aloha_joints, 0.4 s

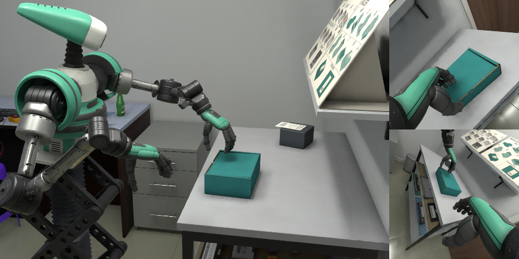R joints 4 42 35 120 86 -94 -36, 400 -350 142, 15 15 -98, 65 73 21, 78, tips 15 0 124, 21 93 126, 4 93 125, -13 93 122, -27 93 108. L joints 75 31 -68 104 46 -79 51, 543 14 109, 1 -2 -100, -96 27 -2, 52, tips 15 -13 124, 21 -81 125, 4 -81 125, -13 -81 122, -27 -83 109. Torso joints 255. Base. Camera 721 -1409 636, -17 94 -30, 98 18 -1
[1.317, 0.534, -1.187, 1.806, 0.795, -1.383, 0.892, 0.55, 0.015, -0.013, 0.124, 0.021, -0.081, 0.125, 0.004, -0.081, 0.125, -0.013, -0.081, 0.122, -0.027, -0.083, 0.109, 0.062, 0.738, 0.604, 2.091, 1.506, -1.640, -0.627, 0.81, 0.015, 0.000, 0.124, 0.021, 0.093, 0.126, 0.004, 0.093, 0.125, -0.013, 0.093, 0.122, -0.027, 0.093, 0.108, 0.255, 0.000, 0.000, 0.000]

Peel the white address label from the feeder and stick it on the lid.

[1.227, 0.937, -1.092, 2.095, 0.968, -1.204, 0.685, 0.55, 0.015, -0.014, 0.125, 0.021, -0.081, 0.125, 0.004, -0.080, 0.125, -0.013, -0.081, 0.122, -0.028, -0.084, 0.109, 0.060, 0.736, 0.604, 2.088, 1.504, -1.638, -0.632, 0.81, 0.015, 0.001, 0.124, 0.021, 0.092, 0.126, 0.004, 0.094, 0.125, -0.013, 0.093, 0.122, -0.028, 0.095, 0.107, 0.256, 0.000, 0.000, 0.000]
